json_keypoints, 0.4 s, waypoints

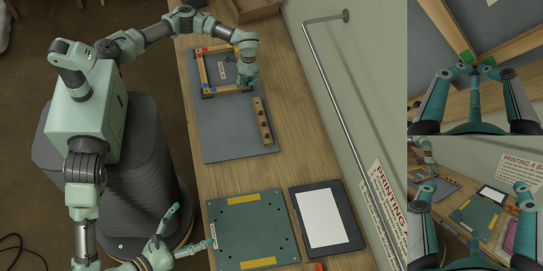R 357 -382 286, 73 64 -25, 53 -76 -38, 142, tips 0 -82 147, 71 41 147, -71 41 147. L 544 334 41, 0 0 -100, -18 98 0, 11, tips 0 14 146, 12 -7 146, -12 -7 146. Base. Camera 465 -700 1347, -6 51 -86, 100 2 -6
{"right": {"points": [269.7, -458.3, 315.6, 313.7, -320.3, 316.3, 400.2, -442.9, 254.7], "thumb": [0.0, -81.8, 146.7], "index": [70.7, 40.8, 146.7], "middle": [-70.7, 40.8, 146.7]}, "left": {"points": [544.2, 333.9, 161.2, 541.4, 349.1, 41.2, 547.1, 318.2, 41.3], "thumb": [0.0, 13.9, 145.9], "index": [11.8, -7.0, 146.1], "middle": [-11.8, -6.8, 146.0]}, "base": [0.0, 0.0, 0.000]}

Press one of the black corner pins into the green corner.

{"right": {"points": [270.0, -458.1, 315.5, 314.0, -320.2, 316.1, 400.5, -442.7, 254.8]}, "left": {"points": [544.4, 333.9, 160.3, 540.6, 354.0, 40.3, 548.2, 313.1, 40.4], "thumb": [0.0, 19.7, 146.2], "index": [17.3, -9.7, 146.3], "middle": [-17.4, -9.4, 146.3]}}
